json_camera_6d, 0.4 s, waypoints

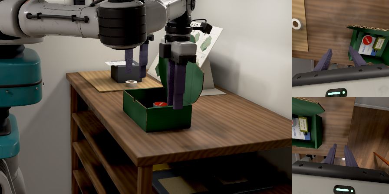R 77 14 1078, -3 96 27, 33 27 -91, 30. L -36 -87 1429, -4 96 28, 62 24 -75, 66. Base. Camera 430, 3 -96 -27
{"right": {"position": [0.077, 0.014, 1.078], "rotation": [0.945, -0.063, 0.322, 0.327, 0.269, -0.906], "gripper": 0.030}, "left": {"position": [-0.036, -0.087, 1.429], "rotation": [0.782, -0.144, 0.606, 0.622, 0.240, -0.745], "gripper": 0.066}, "base": [0.000, 0.000, 0.000]}

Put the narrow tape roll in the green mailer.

{"right": {"position": [0.077, 0.014, 1.078], "rotation": [0.945, -0.065, 0.321, 0.327, 0.268, -0.906], "gripper": 0.030}, "left": {"position": [-0.062, -0.116, 1.521], "rotation": [0.671, -0.179, 0.720, 0.740, 0.226, -0.633], "gripper": 0.070}, "base": [0.000, 0.000, 0.000]}
